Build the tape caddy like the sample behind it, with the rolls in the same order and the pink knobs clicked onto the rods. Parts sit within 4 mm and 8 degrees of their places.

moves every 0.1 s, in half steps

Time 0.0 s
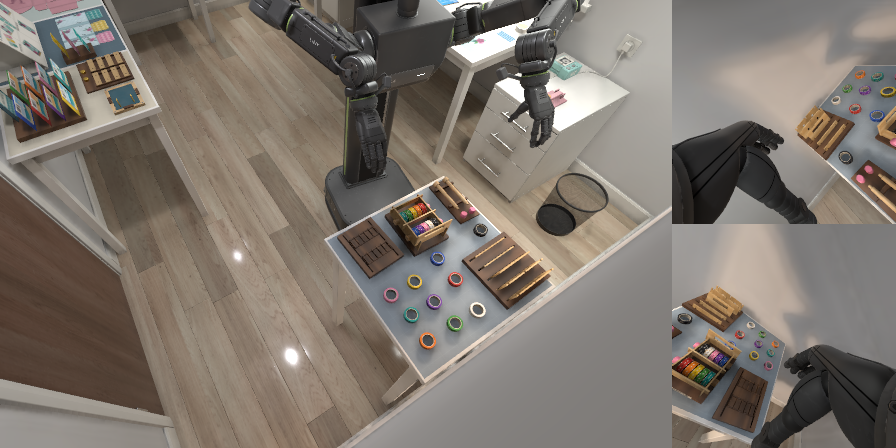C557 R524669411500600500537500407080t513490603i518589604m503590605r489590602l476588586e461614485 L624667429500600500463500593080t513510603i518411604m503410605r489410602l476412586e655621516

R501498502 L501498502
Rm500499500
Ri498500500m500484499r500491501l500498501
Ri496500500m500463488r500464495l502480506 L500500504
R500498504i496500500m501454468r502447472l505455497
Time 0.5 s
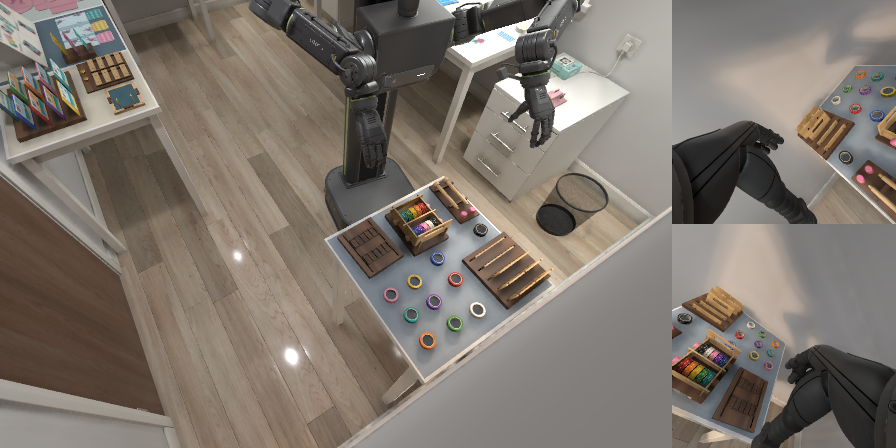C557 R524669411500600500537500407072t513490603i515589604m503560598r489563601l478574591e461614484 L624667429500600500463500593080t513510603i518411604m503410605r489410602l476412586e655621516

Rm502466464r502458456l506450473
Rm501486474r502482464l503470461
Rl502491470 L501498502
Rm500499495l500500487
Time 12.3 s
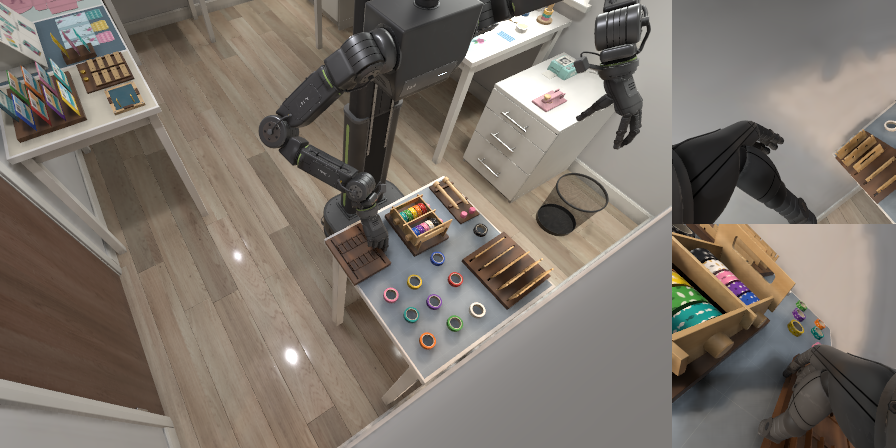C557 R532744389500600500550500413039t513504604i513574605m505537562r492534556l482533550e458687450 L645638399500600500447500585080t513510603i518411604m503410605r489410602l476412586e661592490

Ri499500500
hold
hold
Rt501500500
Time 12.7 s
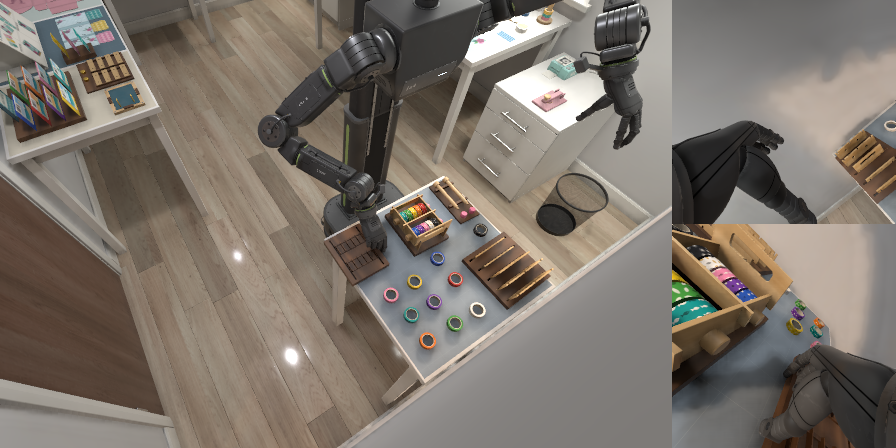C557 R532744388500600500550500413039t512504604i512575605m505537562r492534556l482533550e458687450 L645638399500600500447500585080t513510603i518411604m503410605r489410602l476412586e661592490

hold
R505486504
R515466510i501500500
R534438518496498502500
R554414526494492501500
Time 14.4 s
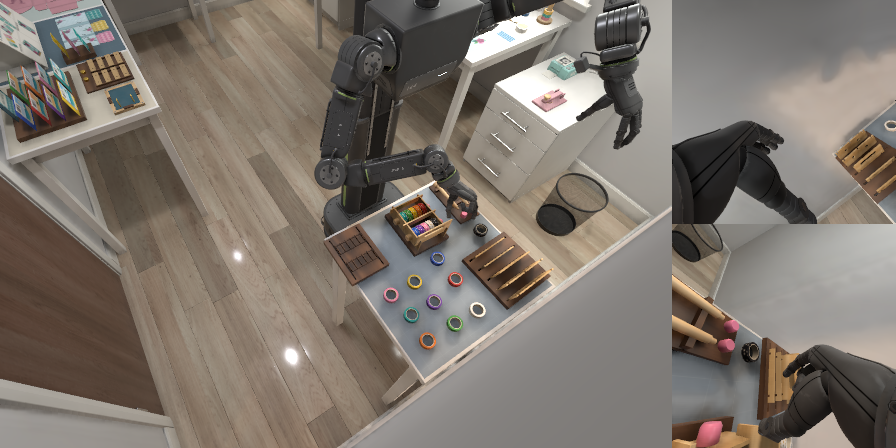C557 R598724400504584446599491494039t513504604i513575605m505537562r492534556l482533550e499702425 L645638399500600500447500585080t513510603i518411604m503410605r489410602l476412586e661592490

R614572510468440512500
R594576507475452509500
R562570506484470504500
R532556506492484502500
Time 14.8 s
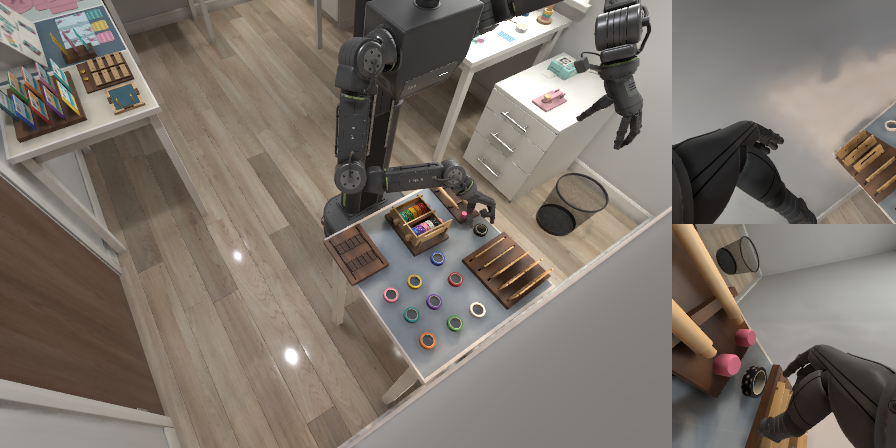C557 R615735401516575436597500524039t513504604i513575605m505537562r492534556l482533550e511702421 L645638399500600500447500585080t513510603i518411604m503410605r489410602l476412586e661592490

R511536503
hold
hold
R499502503
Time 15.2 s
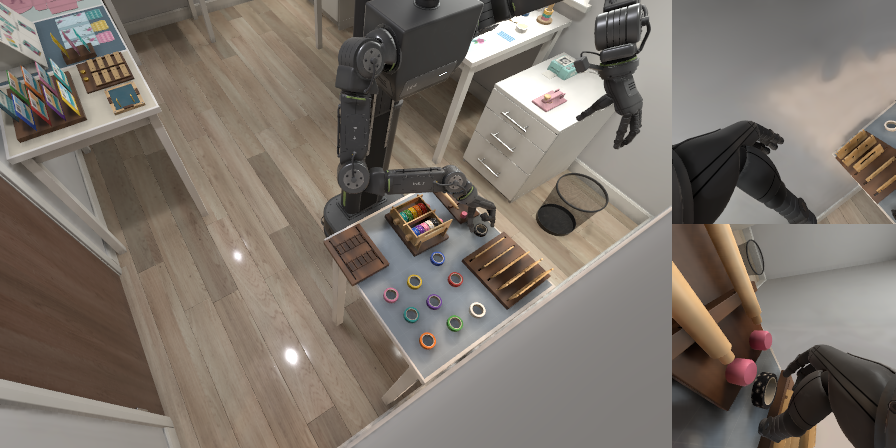C557 R617740401518574435596500527039t513504604i513575605m505537562r492534556l482533550e513702422 L645638399500600500447500585080t513510603i518411604m503410605r489410602l476412586e661592491

hold
hold
hold
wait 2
R498516501t500504500i500496500
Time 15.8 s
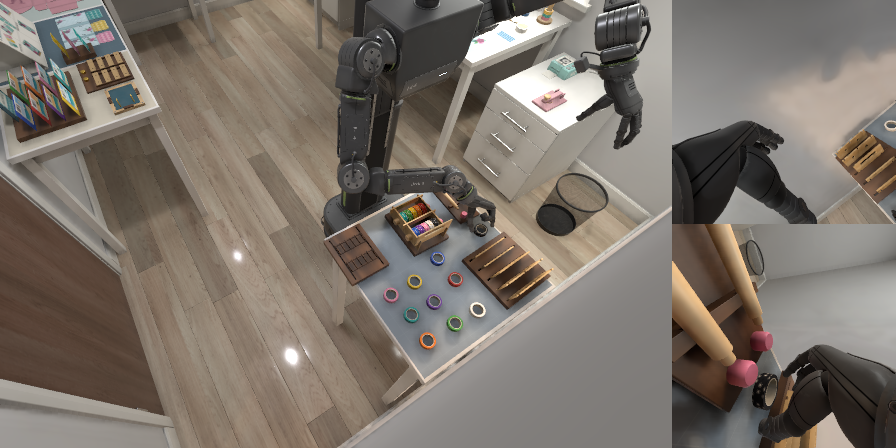C557 R617740401518574436596500527039t513504604i513574605m505537562r492534556l482533550e513703422 L645638399500600500447500585080t513510603i518411604m503410605r489410602l476412586e661592490

R498530501t500509500i500491500
R498528501t500512500i500488500
Rt500502500i500496500
Rt500504500i500495500r500500499
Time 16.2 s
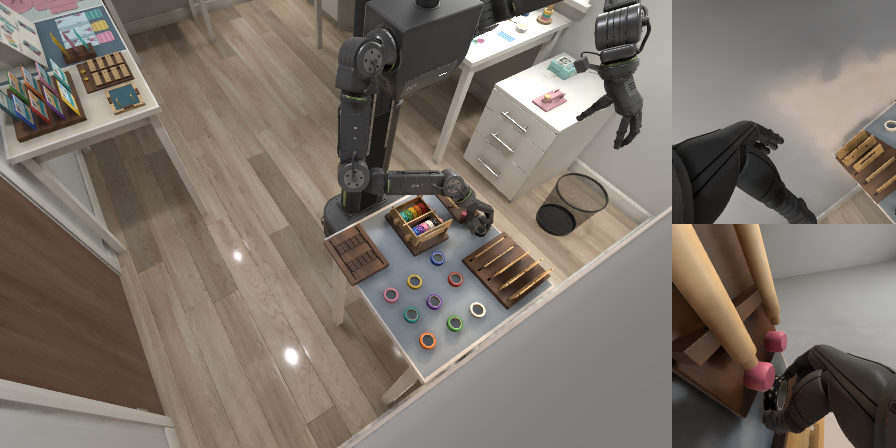C557 R617744401518574436596500527026t513512605i513565606m505537562r492534556l482533550e513703424 L645638399500600500447500585080t513510603i518411604m503410605r489410602l476412586e661592490

Rt501509499i501491499m500500497r500500497l500500498
Rt501516497i501485497l501500498
R498496501l501500498
R496476502t501516497i502484496m500500497r500500498l501500498
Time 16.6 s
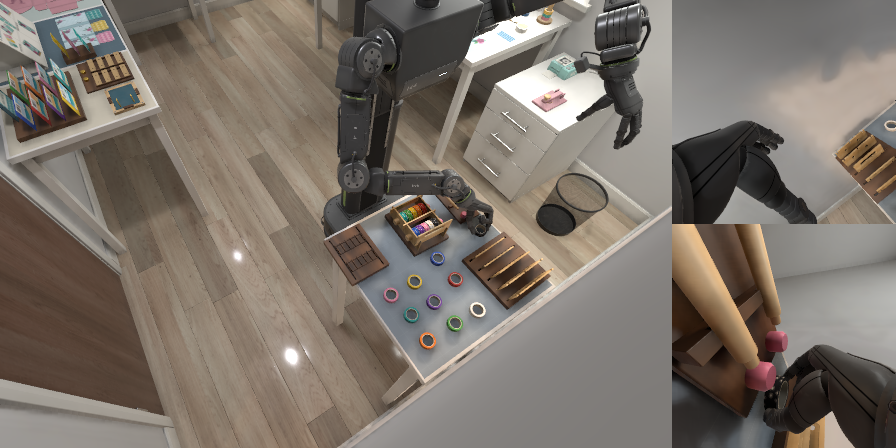C557 R617744401518574436596500527023t513515604i513563605m505537559r492534553l483533548e513703424 L645638399500600500447500585080t513510603i518411604m503410605r489410602l476412586e661592490

R490448498r500500498
R469416493m500500497r500500498l500500498
R442394485i501485497m500500498r500500498l500500498
R411392477506504499500
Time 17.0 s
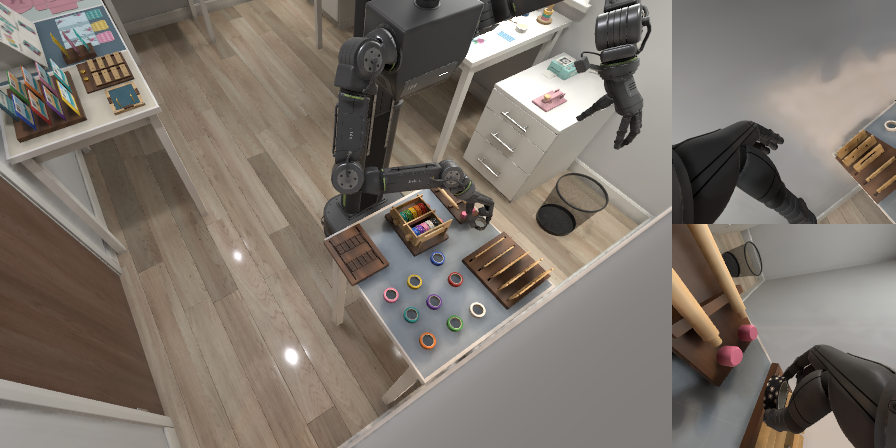C557 R611730399518574436596500527023t513514604i513563605m505537556r492533550l482533545e508700420 L645638399500600500447500585080t513510603i518411604m503410605r489410602l476412586e661592490

R391400469515510499500m500500498r500500498l500500498e403438454
R385418466534522500500
R387434465549534499500
R394450465563540499500m500501498r500501499l500501499
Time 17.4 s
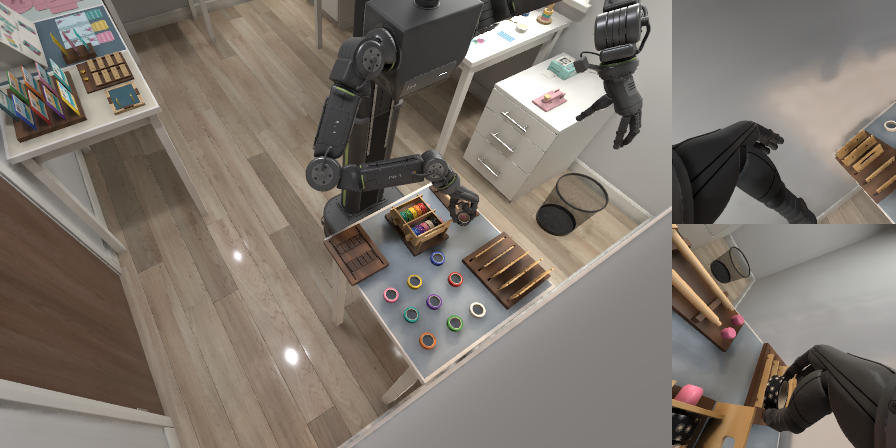C557 R592718394511586450599495513023t513514604i513563605m505537554r492533549l482533544e492690413 L645638399500600500447500585080t513510603i518411604m503410605r489410602l476412586e661592490

R400460464567544499500
R405468466568546500500
R411474468568546500500
R413480467567546499500r500501499l500501500
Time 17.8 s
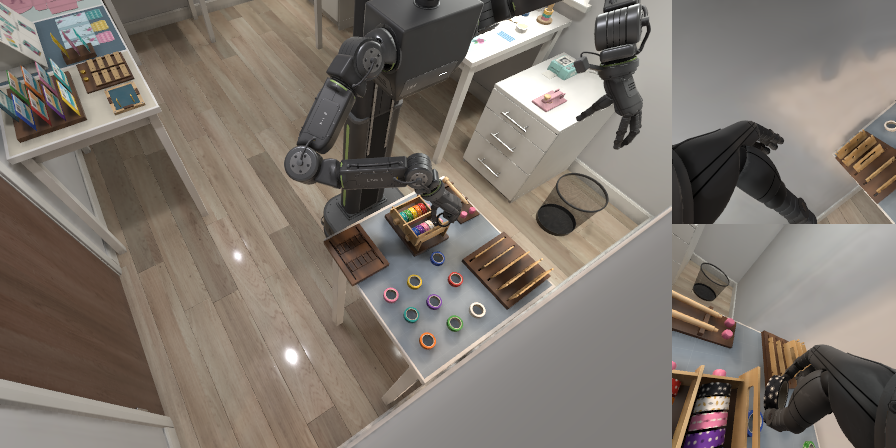C557 R576713389503599485599495485023t513514604i513563605m505538552r492534548l482534543e480681411 L645638399500600500447500585080t513510603i518411604m503410605r489410602l476412586e661592490

R414484469567546499500
R414490469568544496500
R414494470566544492500
R408500471561544479500r499501499
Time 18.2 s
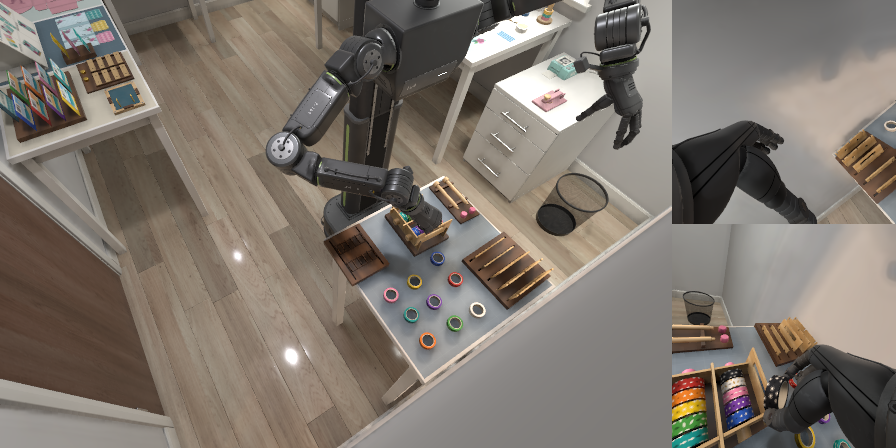C557 R561712385507597524591503459023t513514604i513563605m505538552r492535547l482535543e469671413 L645638399500600500447500585080t513510603i518411604m503410605r489410602l476412586e661592490

R404502471553546468500
R399508472548546459500
R399512472544548454500
R401522471544550454500
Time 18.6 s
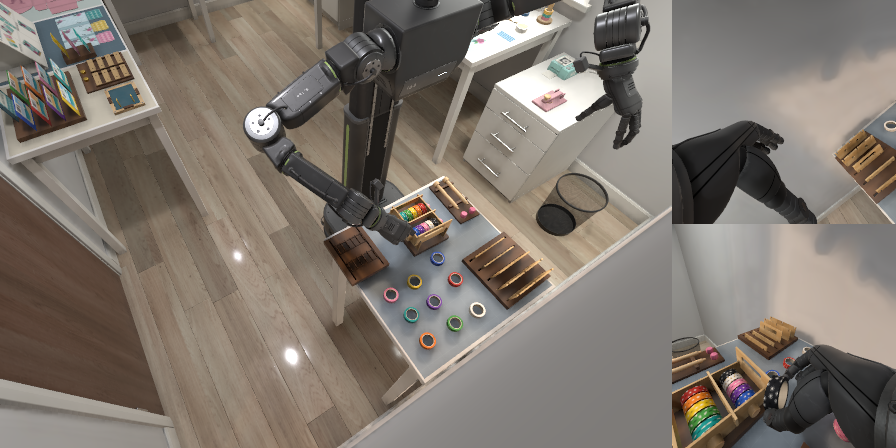C557 R545713381538581544577498437023t513514604i513563605m505538552r491536547l482535543e456658420 L645638399500600500447500585080t513510603i518411604m503410605r489410602l476412586e661592490

R401530471544550454500e466530570
R400546473544550454500e481580584
R403560479542546455500e498604587
R418578486532534465500e517598563
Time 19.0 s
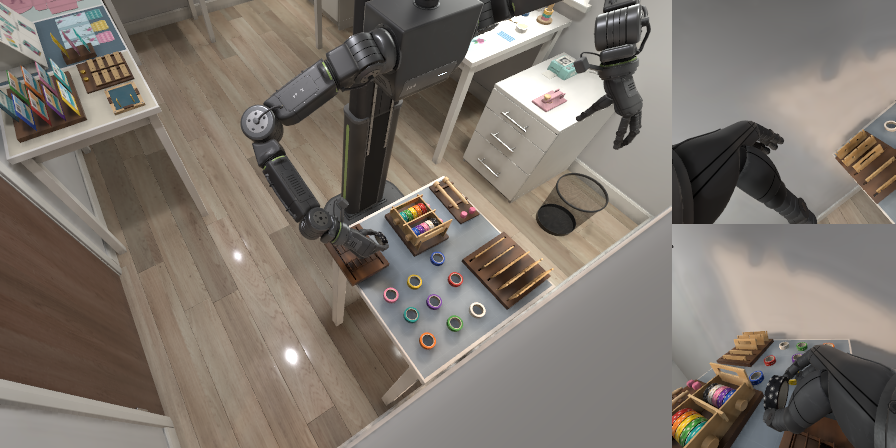C557 R530720376569556546556499417023t513514604i513563605m505538552r491536547l482535543e452666432 L645638399500600500447500585080t513510603i518411604m503410605r489410602l476412586e661592490

R444586493520520478500e530586536
R472576499e532564513
R492556502503502496500e526544502
R499532503
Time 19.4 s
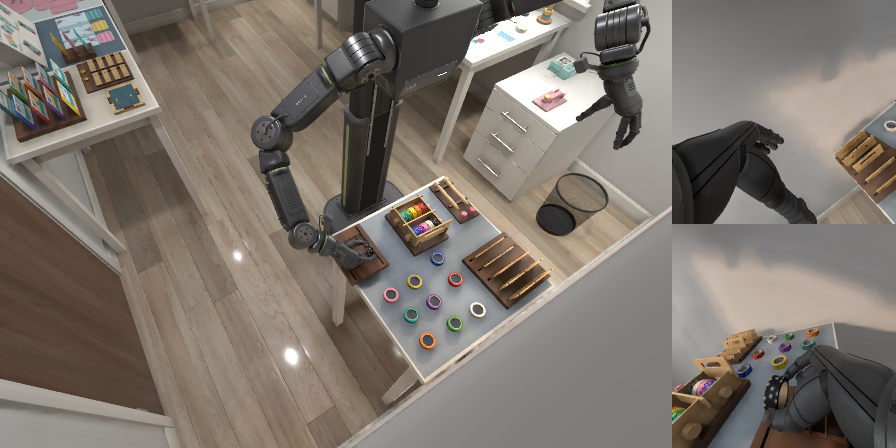C557 R524732374575548545551500414023t513514604i513563605m505538552r491536547l482535543e456678437 L645638399500600500447500585080t513510603i518411604m503410605r489410602l476412586e661592490

hold
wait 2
R502498504
hold
hold
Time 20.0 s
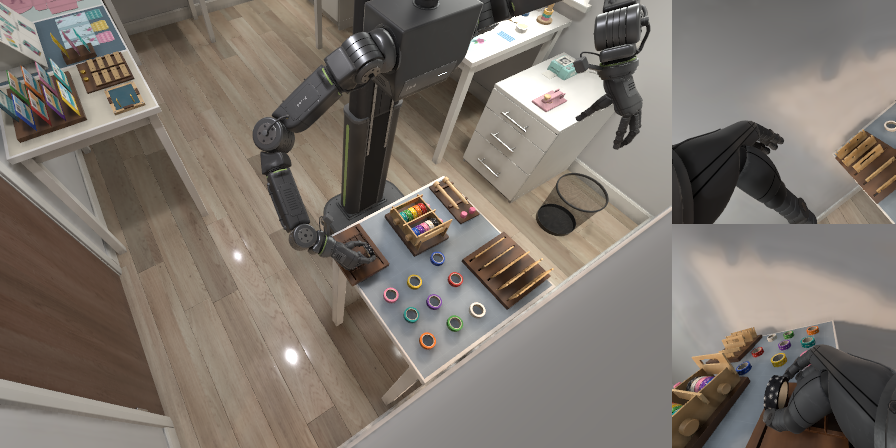C557 R524733375575548545551500414023t513514604i513563605m505538552r491536547l482535543e457680437 L645638399500600500447500585080t513510603i518411604m503410605r489410602l476412586e661592490

hold
hold
R508504507
R515510508500498500500
R515512508
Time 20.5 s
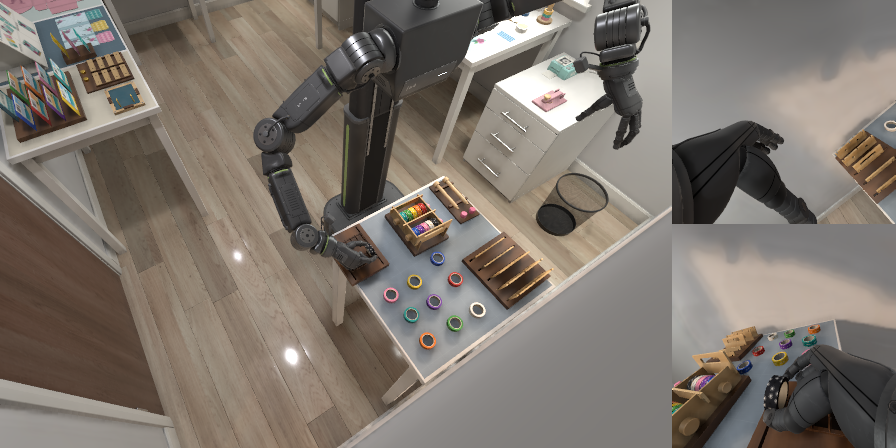C557 R526734375575548545551500414023t513514604i513563605m505538552r491536547l482535543e458680437 L645638399500600500447500585080t513510603i518411604m503410605r489410602l476412586e661592490

R509512504
R499508503t500516497
R496506500497500504500
R498502501493500513500
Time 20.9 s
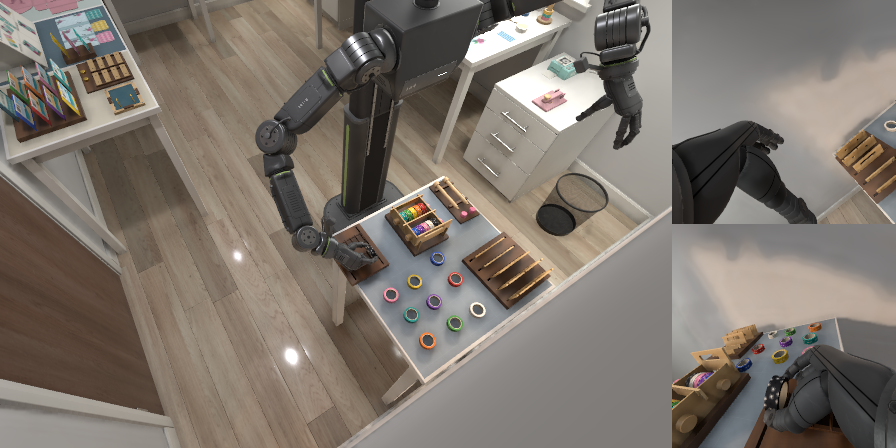C557 R526736375574549545552500414023t512514604i513563605m505538552r491536547l482535543e459682437 L645638399500600500447500585080t513510603i518411604m503410605r489410602l476412586e661592490

R505502504485500524500
R509502509482500530500
R509504509482500530500
R506502508488500520500
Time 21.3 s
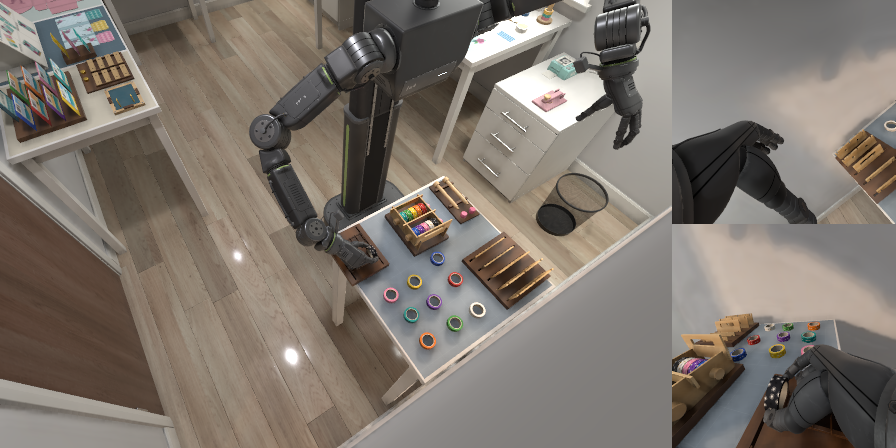C557 R527737376565565540552500414023t512514604i513563605m505538552r491536547l482535543e455676436 L645638399500600500447500585080t513510603i518411604m503410605r489410602l476412586e661592490

hold
R501498502497500504500
R501498502
hold
hold
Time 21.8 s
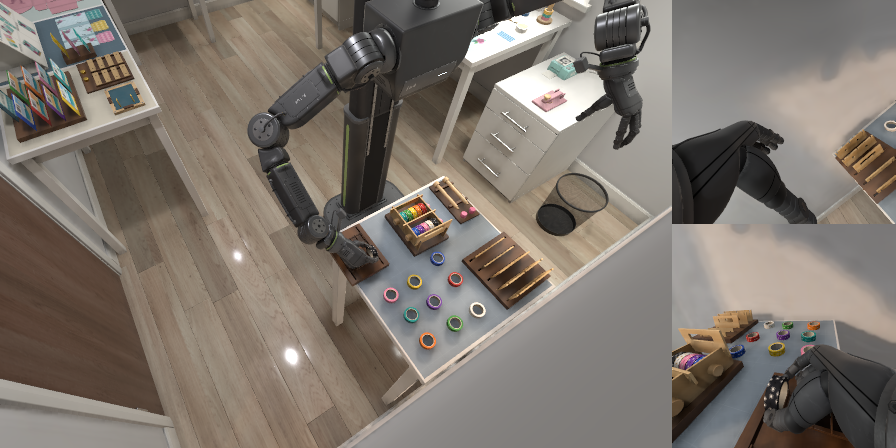C557 R527737376563567539552500414023t512514604i513563605m505538552r491536547l482535543e454674436 L645638399500600500447500585080t513510603i518411604m503410605r489410602l476412586e661592490

Rt501508499i501492499
R501496502t501500500i500499500
Rt500499500i500501500
R501492502t500499500i500501500
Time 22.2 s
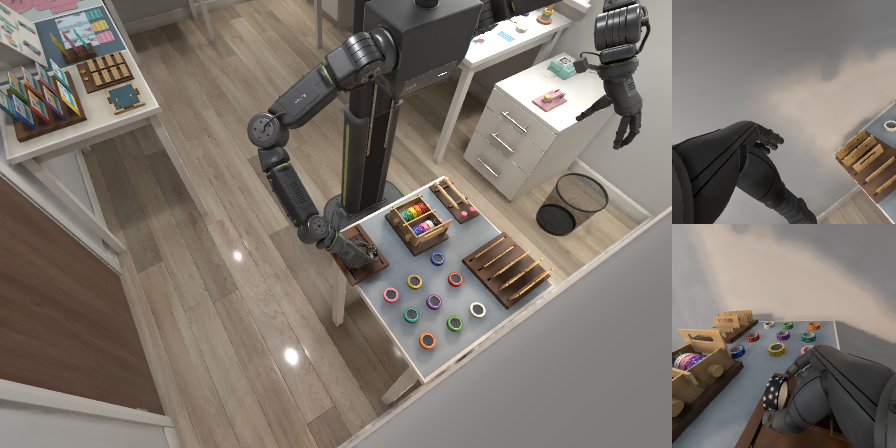C557 R527737376563567539552500414026t513513604i513565605m505538552r491536547l482535543e454674435 L645638399500600500447500585080t513510603i518411604m503410605r489410602l476412586e661592490

R499478503t500498500i500502500
R502460504498498501500t500497500i500503500e486466491
R512450501488492504500t500492500i500508500m500499504r500499503l500499502e487462484
R528450497476482506500i500508500m500499505l501498503e493468479
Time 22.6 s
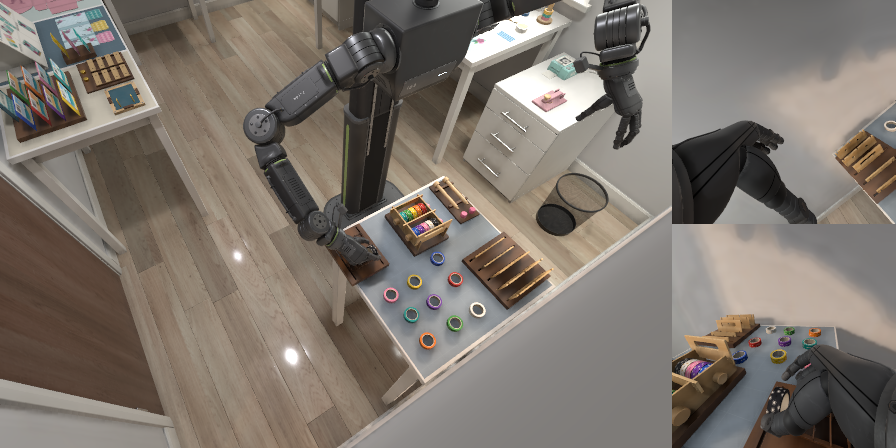C557 R528731376562569538554498416034t513507605i513571606m505537554r491535548l481534544e453670434 L645638399500600500447500585080t513510603i518411604m503410605r489410602l476412586e661592490

R545460492460470510500m500500505r500499505l501499505
R560470489447462512500m500500505
R570482486441458513500i500501500m500500505l500500503
R574490486439456514500m500499504r500500502l500499502
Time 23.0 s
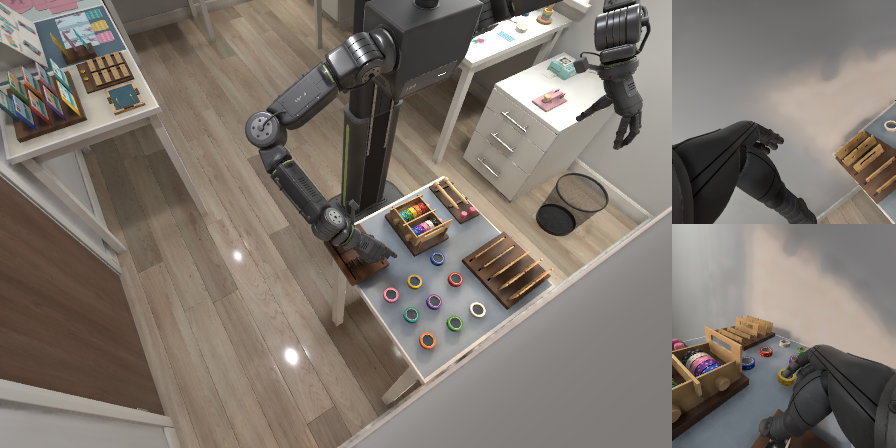C557 R537727373549583527571480433039t513504604i513574605m505537561r491534553l482533549e454669430 L645638399500600500447500585080t513510603i518411604m503410605r489410602l476412586e661592490

R578496484439456514500l500500501
R578500486439456516500r500500502l500500501
R580502485438456515500
R580504485438456515500
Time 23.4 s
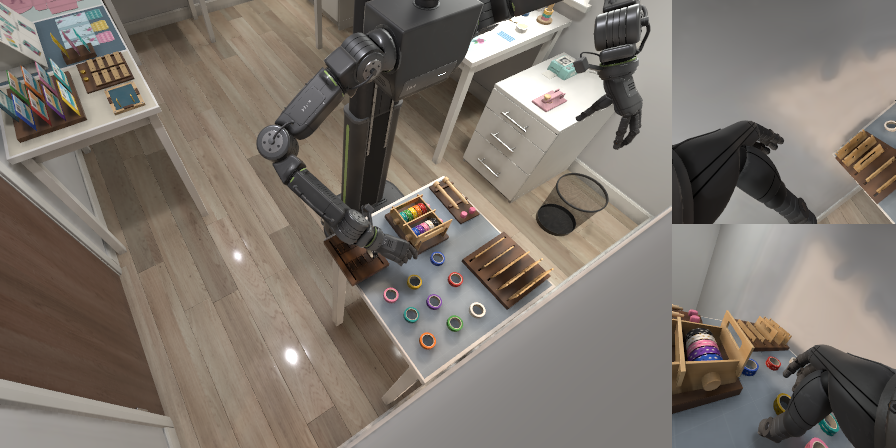C557 R550728369537593507588468464039t513504604i513574605m505536562r491534555l482533550e462675424 L645638399500600500447500585080t513510603i518411604m503410605r489410602l476412586e661592490

R580506485439456514500r500499501
R580510485439456514500
R580512485439456514500
R582514484438458515500
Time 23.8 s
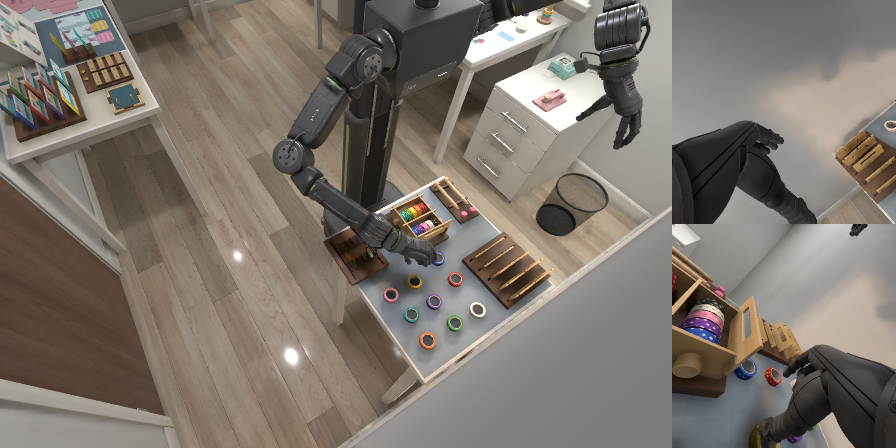C557 R564730365530594482595469499039t513504604i513574605m505536562r491533556l482533550e472683420 L645638399500600500447500585080t513510603i518411604m503410605r489410602l476412586e661592490

R582514484438458515500
R580518485439458516500
R578520486439456516500
R578522484440456515500
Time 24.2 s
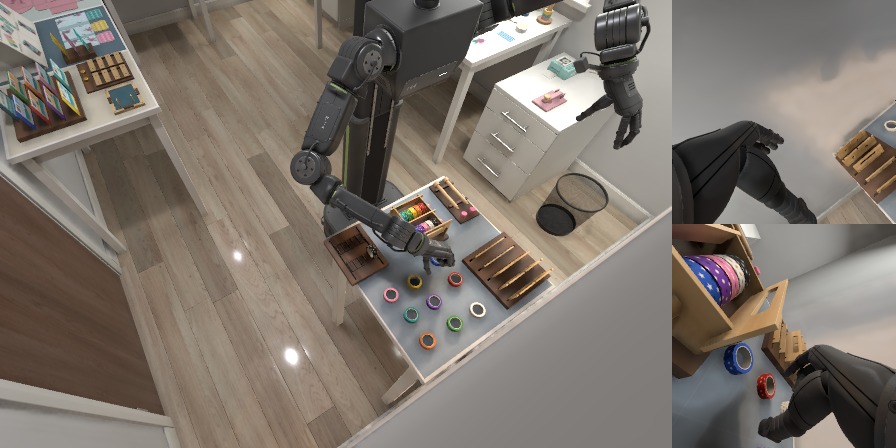C557 R577734361530585457593484533039t513504604i513574605m505536562r491533556l482533550e483688415 L645638399500600500447500585080t513510603i518411604m503410605r489410602l476412586e661592490

R574524486446460513500
R565526486455468510500
R545528492470480507500
R525526496
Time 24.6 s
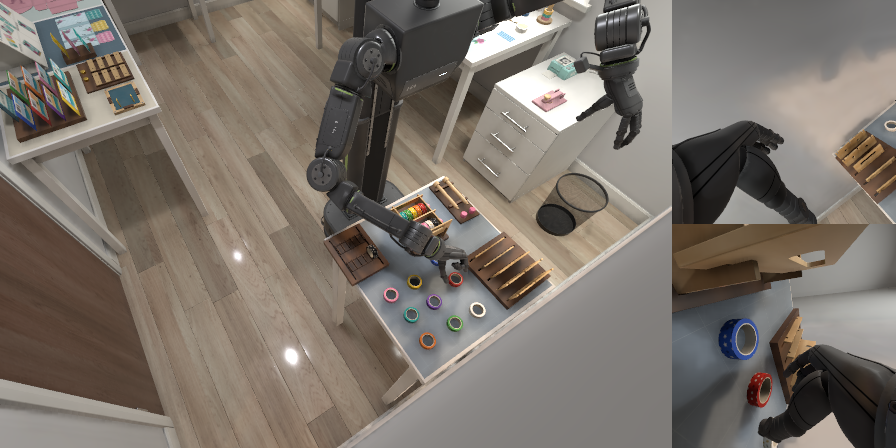C557 R588738358534575443586499551039t513504604i513574605m505536562r491533556l482533550e494691413 L645638399500600500447500585080t513510603i518411604m503410605r489410602l476412586e661592491

R507518501
R501510502
hold
R499500503
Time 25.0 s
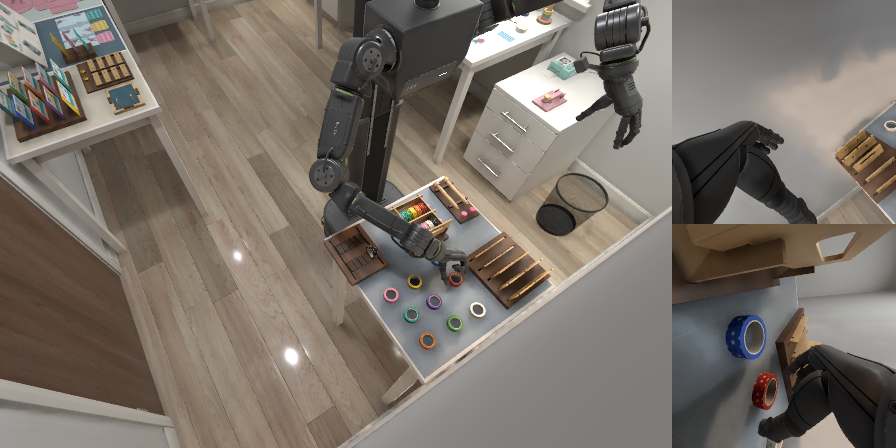C557 R588740358534574442586500551039t513504604i513574605m505536562r491533556l482533550e496692413 L645638399500600500447500585080t513510603i518411604m503410605r489410602l476412586e661592491

hold
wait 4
R499514503t500505500i500495500
R499528503t500511500i500489500
R499528503t500511500i500489500
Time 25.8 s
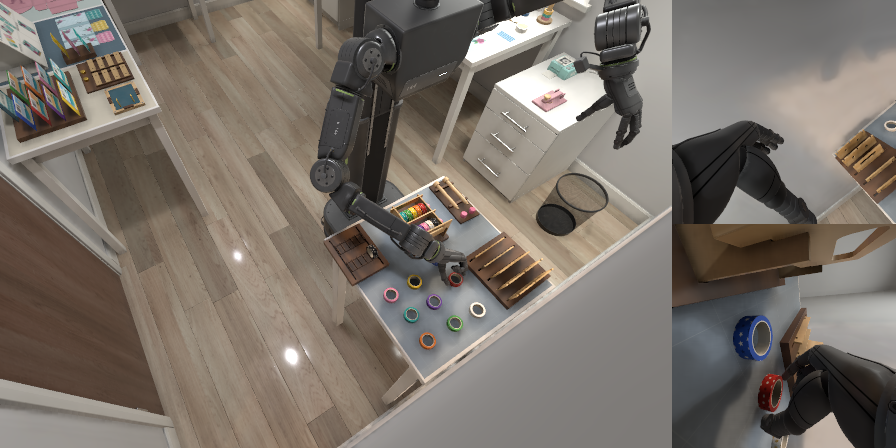C557 R588743358534574442586500551028t513511605i513567606m505536562r491533556l482533550e496693414 L645638399500600500447500585080t513510603i518411604m503410605r489410602l476412586e661592491

Rt500509500i500495500
Rt500497500
R499500503t501502500i501493499m500500499r500500499
Rt501508499i501487498m500500497r500500498l501500498
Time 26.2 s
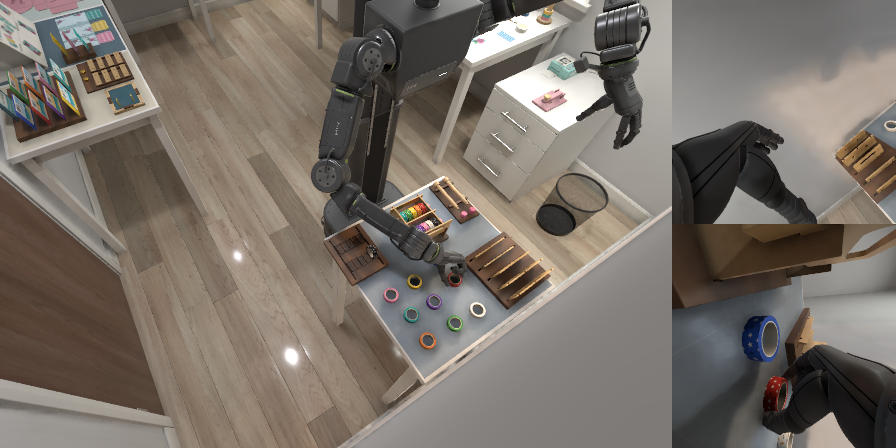C557 R588744358534574442586500551025t512512605i513563605m505536562r491533555l482533550e497693414 L645638399500600500447500585080t513510603i518411604m503410605r489410602l476412586e661592491

R499496503t501515498i501485497r500500497
R496480505504502500500i501488497m500500497
R488462506512506498500t501517497i502485497m500500497r500500498l501500498
R468452512529516491500r500500498
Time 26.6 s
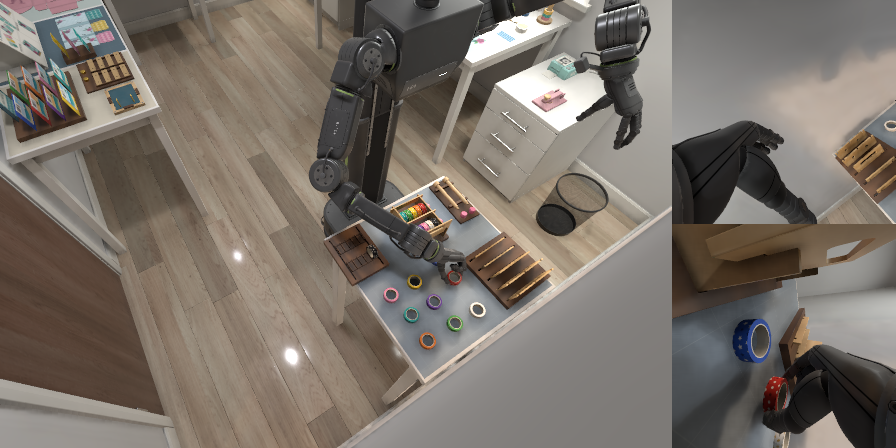C557 R587741359533577445587498549023t512513605i513562605m505536558r492533552l482533547e496693414 L645638399500600500447500585080t513510603i518411604m503410605r489410602l476412586e661592491

R451454519545526488500m500500497r500500498l500500498
R436460524558534485500r500500498l500500498
R426468527564536484500
R421472530566538484500m500500498r500501498l500501498
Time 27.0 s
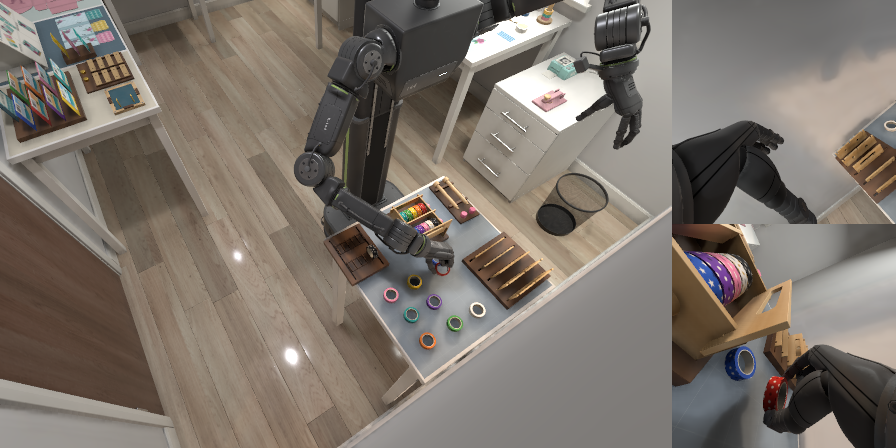C557 R576735364532589466593477527023t512513605i513562605m505536555r492533550l482533545e486689415 L645638399500600500447500585080t513510603i518411604m503410605r489410602l476412586e661592491

R418478529566538484500e431472523
R416480530566538484500e430468525
R415484531563536483500m500501499r500501499l500501499
R413486532563536483500
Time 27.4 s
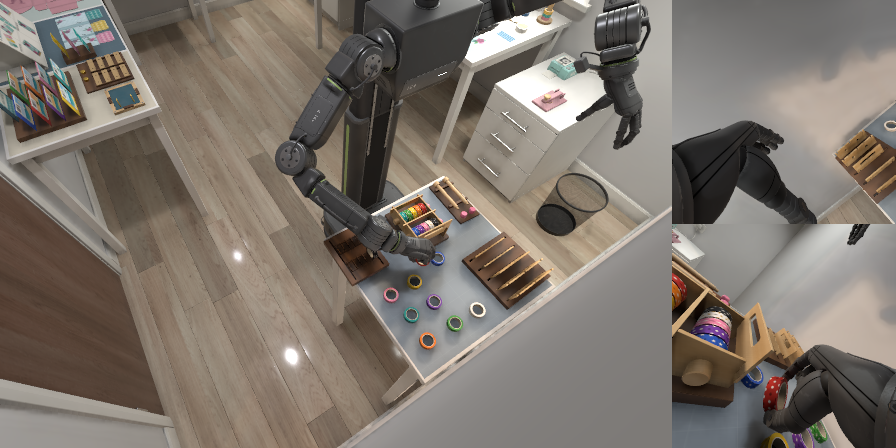C557 R562732370536593494593463494024t512513605i513562605m505537553r492535548l482535543e473684420 L645638399500600500447500585080t513510603i518411604m503410605r489410602l476412586e661592490

R413488532564536484500
R411490533566538484500
R412492535566538484500t502516497r500501499
R410494536566538484500
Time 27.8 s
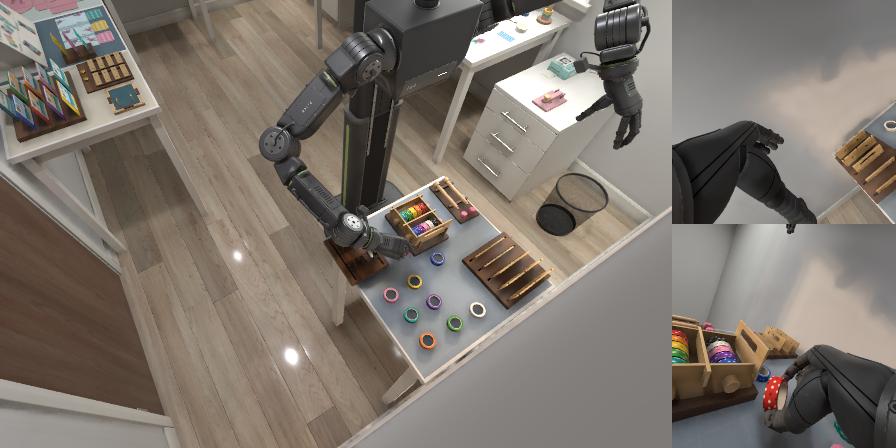C557 R547730376547586519584463460024t512513604i513562605m505537553r492535548l482535543e462679427 L645638399500600500447500585080t513510603i518411604m503410605r489410602l476412586e661592490

R410494536564536484500
R409496537564536484500
R409498537564536484500
R409502537564538484500
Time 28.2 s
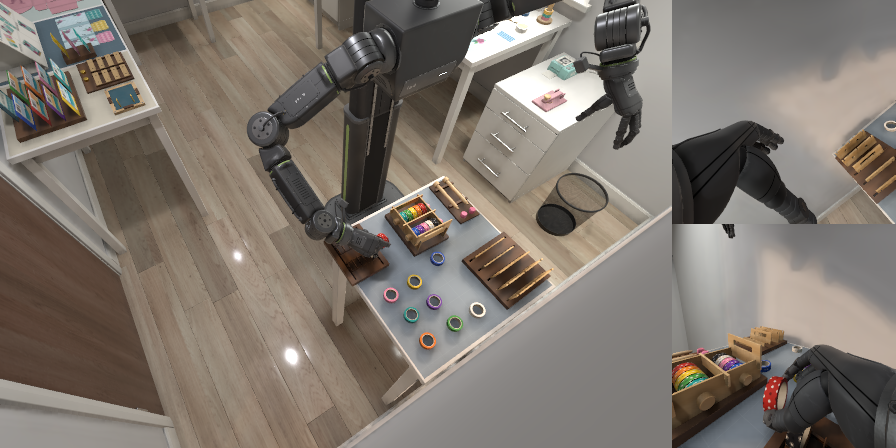C557 R532729382561570537569477431024t513514604i513562605m505537553r492536547l482535543e454674436 L645638399500600500447500585080t513510603i518411604m503410605r489410602l476412586e661592490

R411504537564536484500e475500565
R416508537558532485500e483510567
R425510533548528488500e491518565
R446518526532518492500e500520547
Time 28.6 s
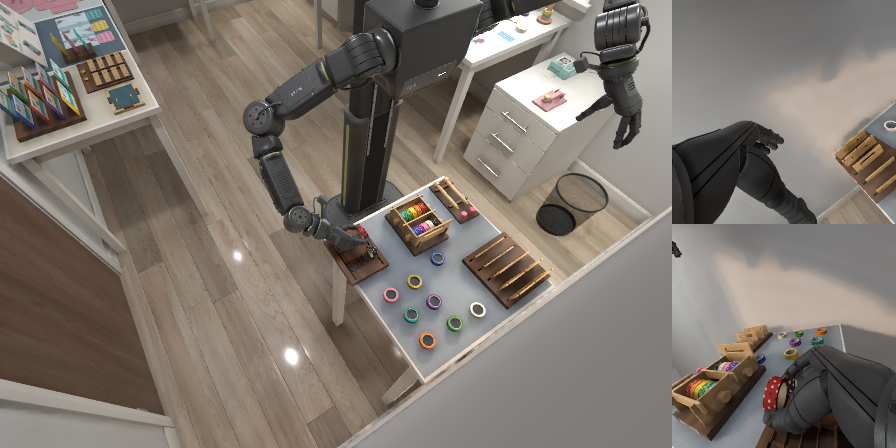C557 R519730388574551544553497415024t513514604i513562605m505537553r492536547l482535543e450674447 L645638399500600500447500585080t513510603i518411604m503410605r489410602l476412586e661592490

R471522518e508524528
R489518510
hold
hold
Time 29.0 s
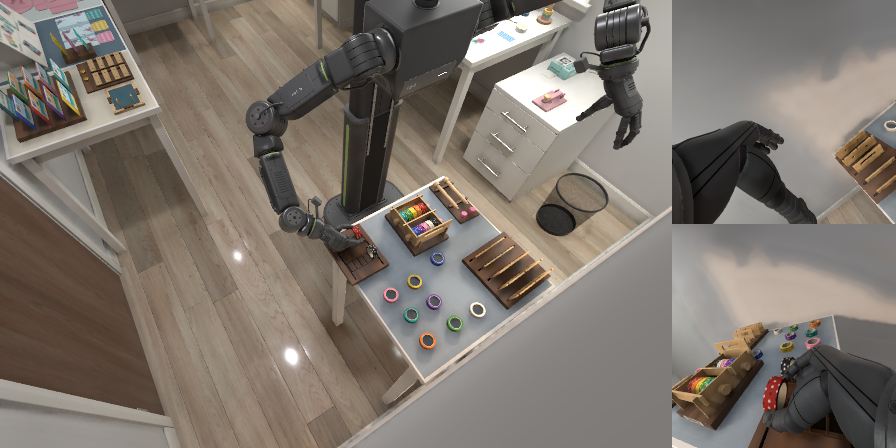C557 R516732389575548545551500414024t513514604i513562605m505537553r492536547l482535543e451677451 L645638399500600500447500585080t513510603i518411604m503410605r489410602l476412586e661592490

R501500502
hold
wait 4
R507504505
R513512507498500501500
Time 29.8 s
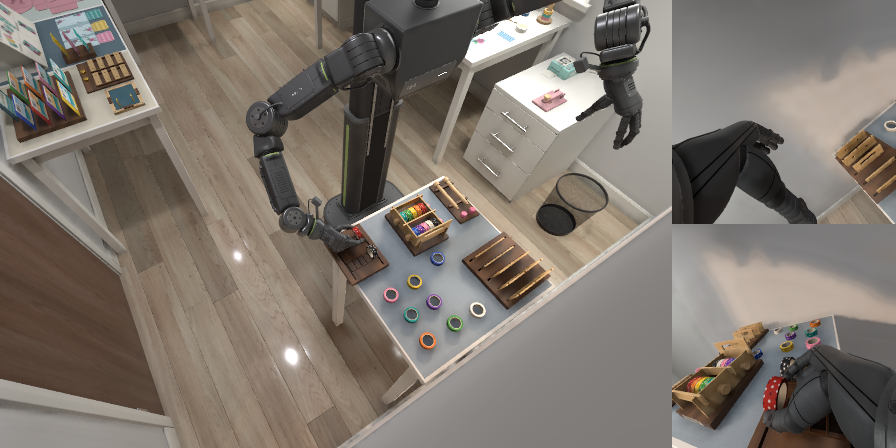C557 R516733389575549545551500414024t513514604i513562605m505537553r492536547l482535543e452678451 L645638399500600500447500585080t513510603i518411604m503410605r489410602l476412586e661592490

R513516507
R506514503
R498508501
R495504498499500503500
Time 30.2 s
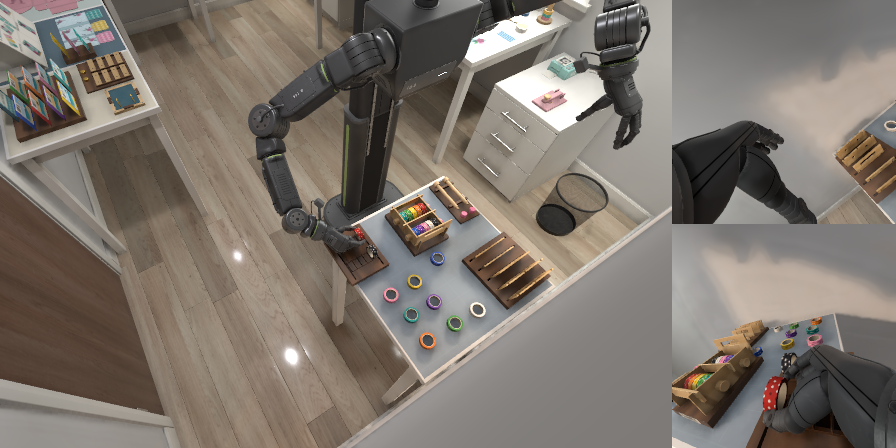C557 R518735389575549545551500414024t513514604i513562605m505537553r492536547l482535543e453679451 L645638399500600500447500585080t513510603i518411604m503410605r489410602l476412586e661592490

R498502501493500513500
R505502504487500523500
R509502509482500530500
R510504511482500530500
